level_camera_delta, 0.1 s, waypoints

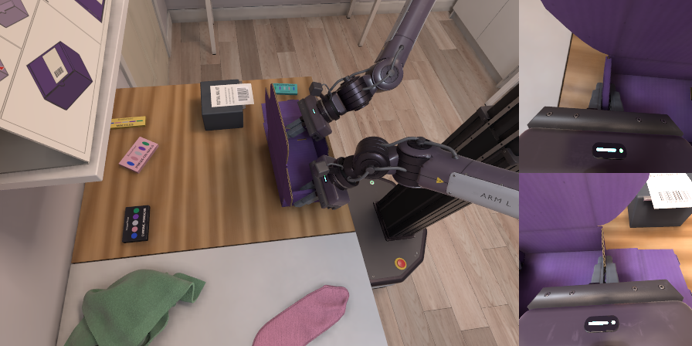R 90 641 456, -77 62 -17, -22 0 98, 2. L 120 643 267, -57 82 -10, -17 -1 99, 11. Base. Camera 668, 3 88 47, 100 -4 0

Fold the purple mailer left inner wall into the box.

R500500502501501500498 L502519500500500498497 B500500500
